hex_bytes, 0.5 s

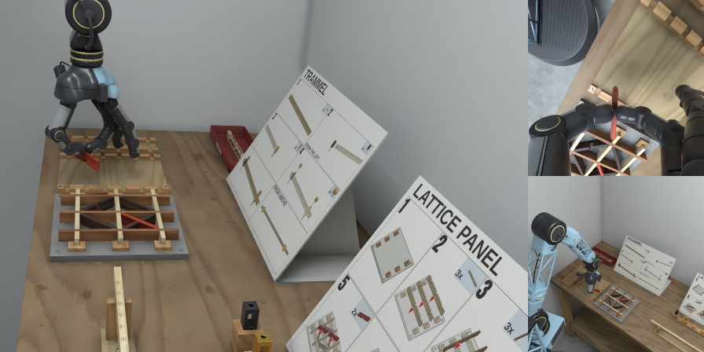R -296 503 1271, 0 100 0, 72 0 69, 0, tips 0 -15 158, 30 95 176, 0 9 161, -30 94 176. Camera 569, 4 38 93, 99 -11 0

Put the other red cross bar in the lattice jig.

3245DA8397F77F7547FFF800800800800800800800800800800800800
